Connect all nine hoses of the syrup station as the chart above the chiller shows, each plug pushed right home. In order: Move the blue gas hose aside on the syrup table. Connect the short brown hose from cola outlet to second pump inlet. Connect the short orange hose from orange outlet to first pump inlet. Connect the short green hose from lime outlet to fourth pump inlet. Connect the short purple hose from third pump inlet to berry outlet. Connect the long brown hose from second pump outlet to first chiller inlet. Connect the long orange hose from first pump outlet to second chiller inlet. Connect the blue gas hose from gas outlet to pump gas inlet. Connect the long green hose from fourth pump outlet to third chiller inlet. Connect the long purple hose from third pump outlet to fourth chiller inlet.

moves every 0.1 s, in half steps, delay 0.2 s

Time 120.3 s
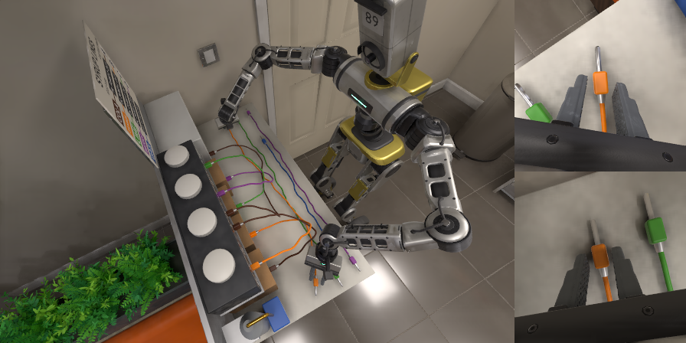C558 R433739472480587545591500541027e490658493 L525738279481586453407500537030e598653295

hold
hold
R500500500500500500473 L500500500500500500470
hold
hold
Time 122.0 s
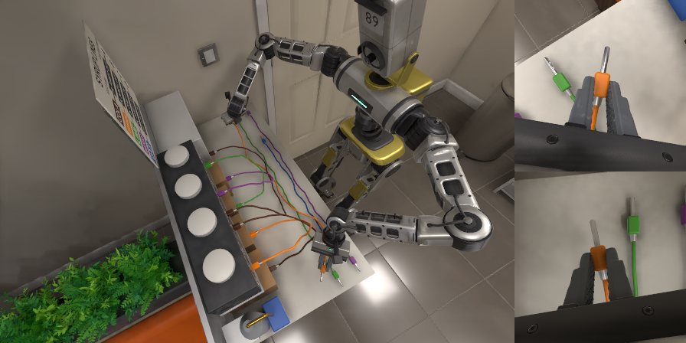C558 R443725465468587538576500565015e495651504 L533722290483586452406500534015e607647294

R526476475500464500500 L540452555502504499500
R520468475500462500500 L522442552500512500500
R513458475499462498500 L501434546499518498500
R505448474501464498500 L471432530500524500500
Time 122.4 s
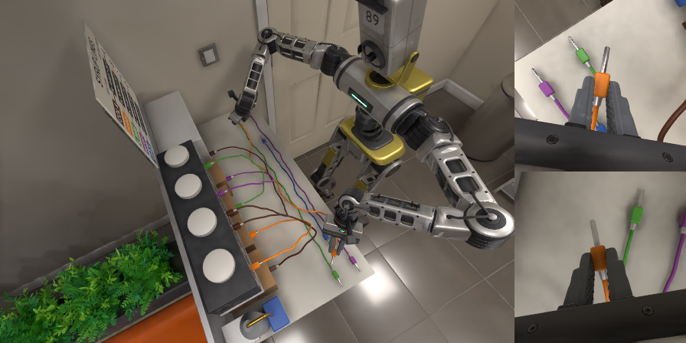C558 R449719460458586528555500583015e498649509 L542711301481586453407500536015e615645295

R496438472500464500500 L446436514500528500500
R486426473500464500500 L432442504500528500500
R477420473500464500500 L429446499498528501500
R473430473500464500500 L425452495499530502500
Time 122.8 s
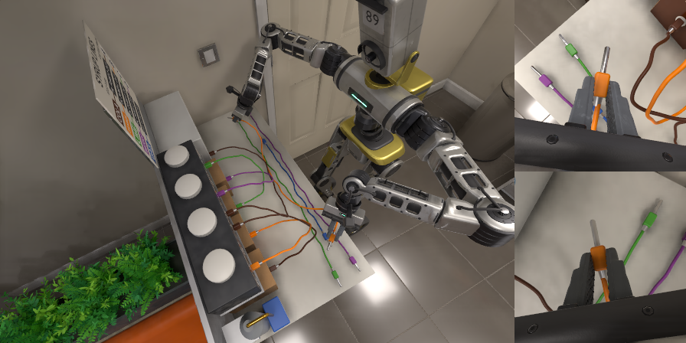C558 R450707454452587515530500595015e501647513 L535697307473586457415500553015e611639295

R470450471500462500500 L422456496499530502500e463476509
R468478470501462502500e499488496 L417462496499530502500e457476511
R467506472501464502500 L415468496498530501500
R469538474500464500500 L415478494500528500500
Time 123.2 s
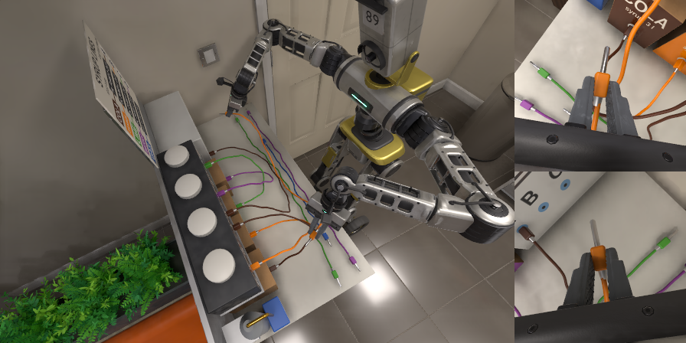C558 R444694448450587502502500600015e501644512 L518687306464586463429500570015e603634297

R471566473500462500500 L415486494501528502500
R471584473498462501500 L415490494499528502500
R471590473498464501500 L419494493499524502500
R465582473500470500500 L430500490501518502500e451502517
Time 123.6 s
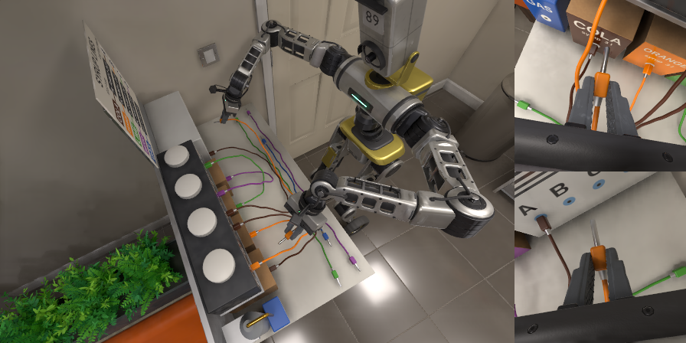C558 R437704442451586488475499597015e499647510 L499682305457586472446500584015e591634300

R460568472501478502500 L441506484500510500500
R458546473e475510457 L453510483498504501500
R460526479e480502462 L466514485
R476510489 L483508491
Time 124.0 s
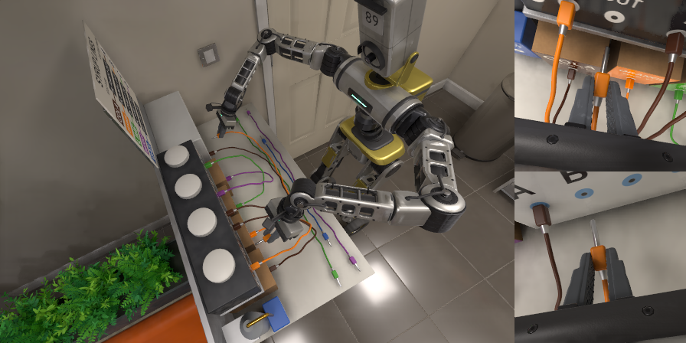C558 R429720436454586478456499590015e494651502 L485683302453585477456500590015e581635303

R493502498500500500500 L494502495
hold
hold
hold
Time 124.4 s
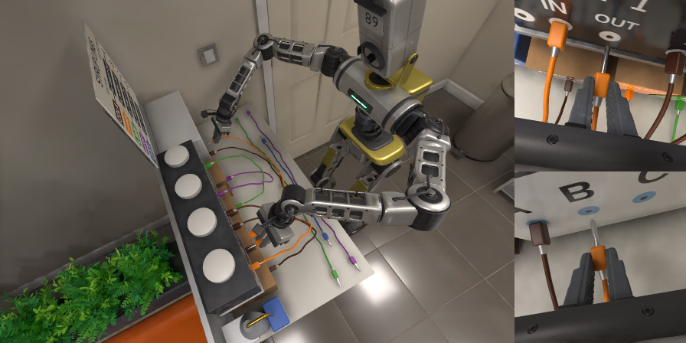C558 R424722434454586478456499590015e492651499 L481684301453585476456500590015e579636304

R494502495499500498500 L494502495502500499500
R489502491 L488502493
R484502488 L483502491501500498500
R482500489 L480500489
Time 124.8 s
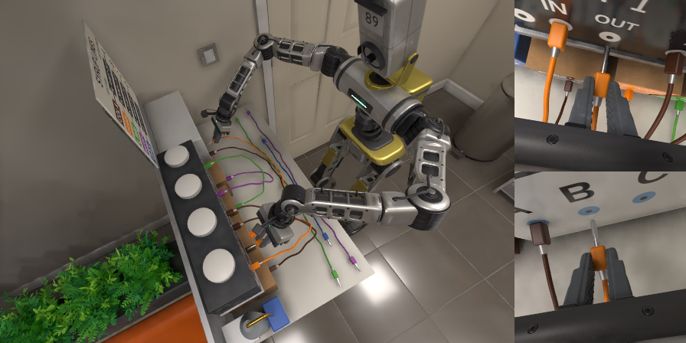C558 R424722434454586478456500590015e492651499 L481684300453585477456500590015e578636304

R480500489 L478500490500500500500
R478500490498500501500 L480502489499500502500
R483502491499500502500 L483502491
R482502489 L482502489499500502500
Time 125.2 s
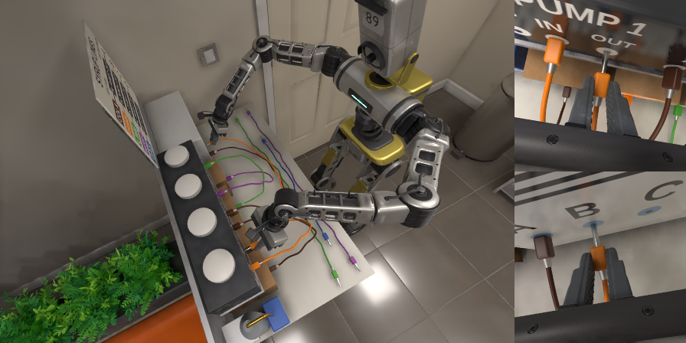C558 R420722431455586478456500590015e490652495 L477684298454586478456500590015e574637306

R480502489499500504500 L480502489
R480500489 L483502491499500502500
R475500487 L478502490
R473500485 L476502489
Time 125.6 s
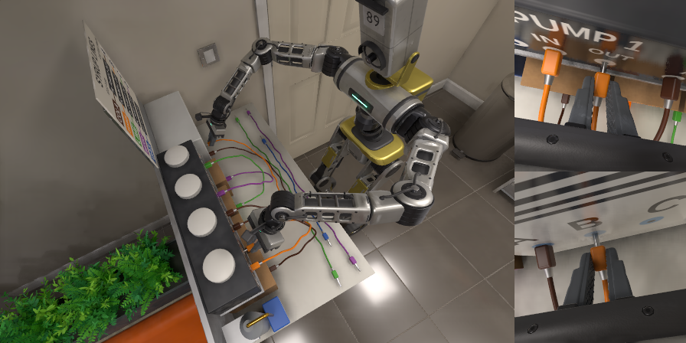C558 R419722431455586478456500590015e489652492 L474684297453586477456500590015e571638308

R472502483 L475502487497500505500
R470502484 L476502489
R468502485 L478502490
R475502485 L481502491
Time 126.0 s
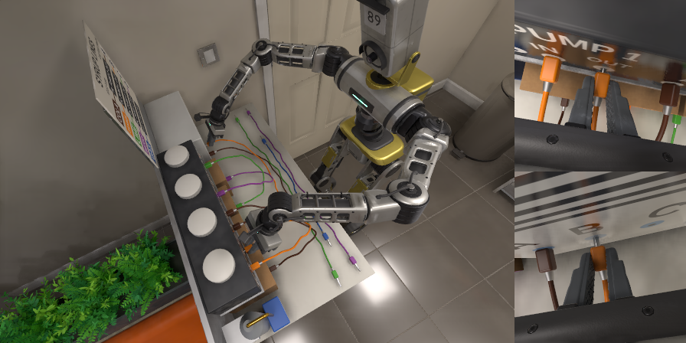C558 R418722430455587479457500590015e489653491 L473684296453585477456500590015e570639309

R479502487497500503500 L483502491
hold
hold
R491500492 L490502495e505492496
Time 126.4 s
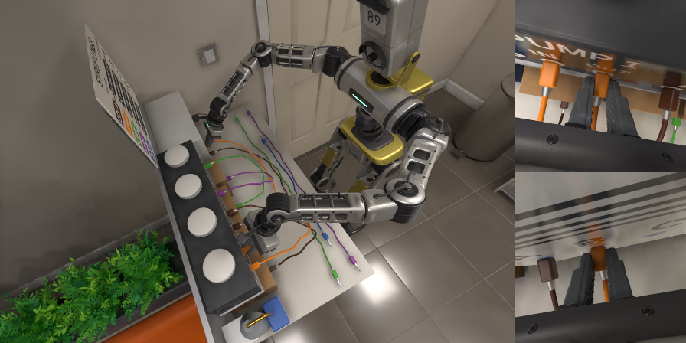C558 R415722429454586478456500590015e488653489 L472684296454586477456500590015e568639310

R497500497 L498500499
hold
R497500497499498502512 L498500499499500502512
hold
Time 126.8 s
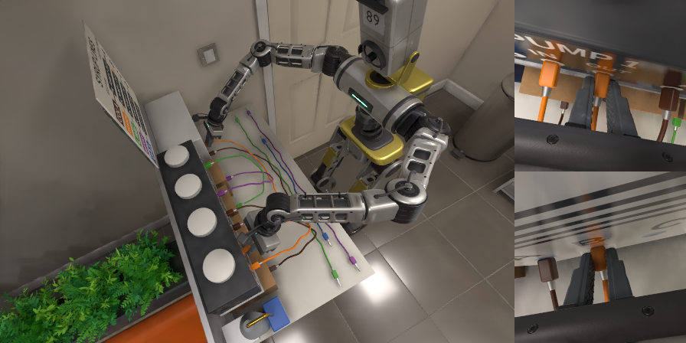C558 R415722429454586478457500590015e489653490 L472684296453585477456500590015e570638309

hold
hold
hold
hold
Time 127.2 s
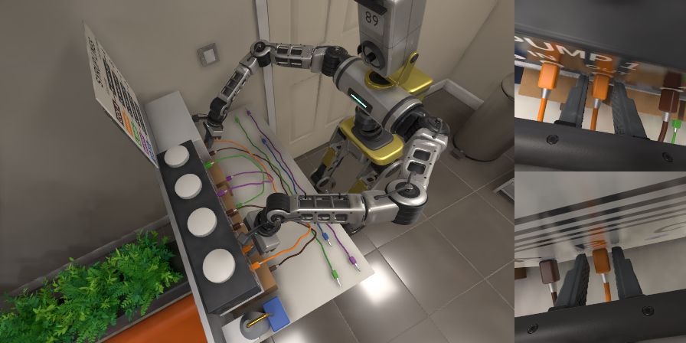C558 R415722428454586477456500590027e489653490 L471685296452585477456500590027e570638309

hold
R515474508 L514474506
R532448515500502500500 L530452516500498500500
R548440519500512500500 L549452525500490500500
